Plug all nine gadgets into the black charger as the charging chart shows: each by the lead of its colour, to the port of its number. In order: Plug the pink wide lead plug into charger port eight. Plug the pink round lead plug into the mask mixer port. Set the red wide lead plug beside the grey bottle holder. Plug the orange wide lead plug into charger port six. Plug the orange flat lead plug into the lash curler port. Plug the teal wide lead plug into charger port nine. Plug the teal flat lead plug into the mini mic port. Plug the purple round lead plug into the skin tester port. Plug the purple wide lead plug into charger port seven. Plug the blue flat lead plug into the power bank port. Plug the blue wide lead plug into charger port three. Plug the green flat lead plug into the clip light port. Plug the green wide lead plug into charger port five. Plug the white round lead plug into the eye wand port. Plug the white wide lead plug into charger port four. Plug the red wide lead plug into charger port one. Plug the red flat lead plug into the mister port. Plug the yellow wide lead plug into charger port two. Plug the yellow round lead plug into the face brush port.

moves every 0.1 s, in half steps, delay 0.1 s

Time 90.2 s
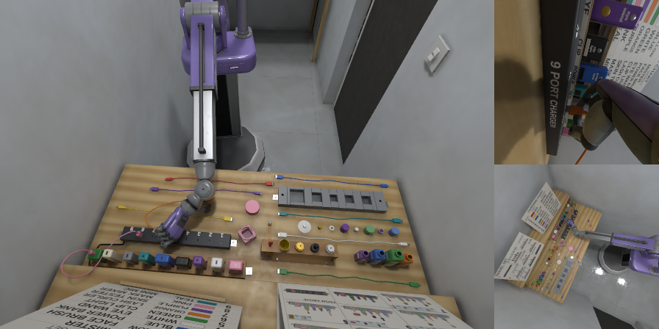C557 R413711317411545490502482402000t515536603i519560604m507533571r492529564l483531556e455681373

hold
hold
hold
hold
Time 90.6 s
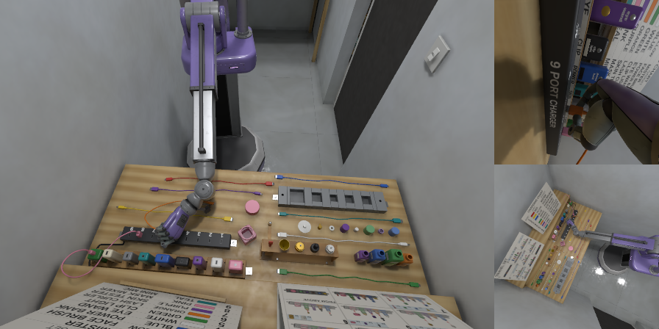C557 R413711317411545490501482402000t515536603i519560604m507533570r492529564l483531556e455681373

hold
hold
hold
hold
